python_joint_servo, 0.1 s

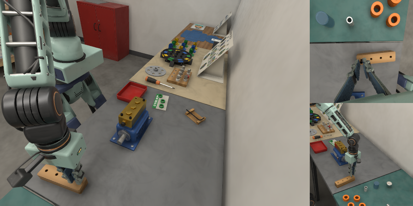R joints 44 45 -4 90 4 45 -154, 404 -402 68, 0 0 -100, -97 -25 0, 13. Torso joints 389. Base. Camera 651 -516 541, -22 73 -64, 92 37 10
arm.servo_j([0.775, 0.791, -0.068, 1.574, 0.069, 0.781, -2.696])
arm.gripper.move(0.013)
torso.move(0.389)
base.move(0.000, 0.000, 0.000)

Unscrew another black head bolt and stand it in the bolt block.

arm.servo_j([0.765, 0.751, -0.066, 1.594, 0.063, 0.801, -2.690])
